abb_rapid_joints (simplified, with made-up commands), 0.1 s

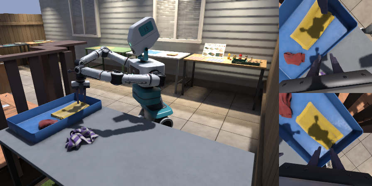R joints 120 29 -127 76 -60 77 52, 555 -216 150, 2 0 -100, -28 -96 -1, 38. L joints 98 -2 -89 46 -87 91 -42, 586 -15 150, 7 -5 -100, -100 1 -8, 37. Torso joints 307. Base. Camera 687 1376 739, -36 -86 -37, -92 39 -1
T_ROB_R: MoveAbsJ [119.9,28.7,-126.6,76.0,-59.6,76.7,52.0], v10, fine, tool0;
T_ROB_R: g_MoveTo 38.3;
T_ROB_L: MoveAbsJ [97.7,-2.3,-88.6,46.3,-86.5,91.1,-42.0], v10, fine, tool0;
T_ROB_L: g_MoveTo 37.4;
Set_torso [307.4];
Set_base [0.0,0.0,0.0];

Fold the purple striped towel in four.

T_ROB_R: MoveAbsJ [120.0,28.8,-126.6,76.4,-59.7,76.5,52.2], v400, fine, tool0;
T_ROB_L: MoveAbsJ [97.8,-2.2,-88.6,46.6,-86.5,91.2,-41.9], v400, fine, tool0;
Set_base [3.0,0.0,7.0];
